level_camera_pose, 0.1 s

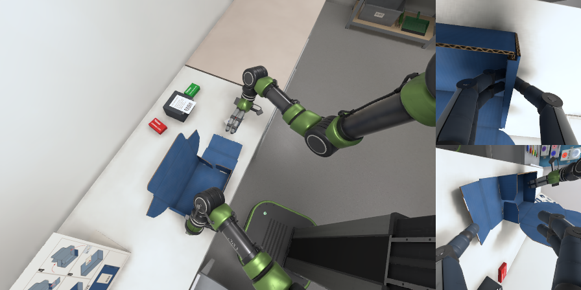R 35 777 437, -45 50 -74, -20 -87 -46, 92, tips 0 -56 145, 12 53 147, -12 53 147. L -131 856 71, -22 97 13, -41 2 -91, 4, tips 0 11 144, 12 -10 146, -12 -10 146. Base. Camera 903, -4 91 42, 100 4 0
R509694359455550426480413454092t500500500i500500500m500500500 L467714268478597513459502409004t500500500i500500500m500500500 B500500500

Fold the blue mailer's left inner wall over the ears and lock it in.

R509694359455550426479414454093 L467714268478597513459502409000t500496498i500505498m500504499
